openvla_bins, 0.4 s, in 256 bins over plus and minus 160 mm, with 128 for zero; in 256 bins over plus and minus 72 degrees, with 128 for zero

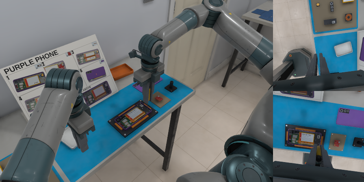R 50 35 898, -1 75 66, 73 -45 51, 14. L -174 177 662, 0 75 66, -70 -47 54, 9. Base. Camera 1545, 0 -75 -66

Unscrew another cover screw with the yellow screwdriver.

128 128 128 128 80 86 0 128 128 128 128 128 128 19 128 128 128
